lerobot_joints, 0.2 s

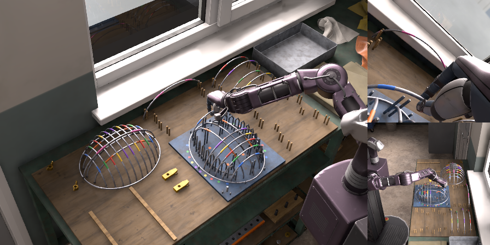R joints 111 1 -118 84 61 -55 92, 591 114 128, 20 4 -98, 97 14 20, 0, tips 13 33 105, 14 46 106, 5 37 56, -9 34 50, -18 34 45. Torso joints 613. Base. Camera -387 679 1269, 62 -29 -73, -40 -92 3
{"j1.pos": 111.2, "j2.pos": 1.3, "j3.pos": -118.1, "j4.pos": 84.2, "j5.pos": 61.0, "j6.pos": -55.1, "j7.pos": 92.2, "grip.pos": 0, "thumb_x.pos": 12.7, "thumb_y.pos": 33.3, "thumb_z.pos": 104.6, "index_x.pos": 14.0, "index_y.pos": 45.6, "index_z.pos": 105.9, "middle_x.pos": 5.3, "middle_y.pos": 36.9, "middle_z.pos": 55.9, "ring_x.pos": -8.6, "ring_y.pos": 34.4, "ring_z.pos": 49.9, "little_x.pos": -17.9, "little_y.pos": 34.3, "little_z.pos": 45.2, "t1.pos": 613.4, "forward.pos": 0.0, "left.pos": 0.0, "turn_left.pos": 0.0}

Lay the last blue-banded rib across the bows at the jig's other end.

{"j1.pos": 108.3, "j2.pos": 1.7, "j3.pos": -117.1, "j4.pos": 84.3, "j5.pos": 57.9, "j6.pos": -56.2, "j7.pos": 92.8, "grip.pos": 0, "thumb_x.pos": 13.7, "thumb_y.pos": 40.2, "thumb_z.pos": 102.5, "index_x.pos": 15.0, "index_y.pos": 38.9, "index_z.pos": 103.7, "middle_x.pos": 5.3, "middle_y.pos": 36.9, "middle_z.pos": 55.8, "ring_x.pos": -8.8, "ring_y.pos": 34.6, "ring_z.pos": 49.8, "little_x.pos": -17.5, "little_y.pos": 34.3, "little_z.pos": 45.1, "t1.pos": 613.2, "forward.pos": 0.1, "left.pos": 0.1, "turn_left.pos": 0.0}
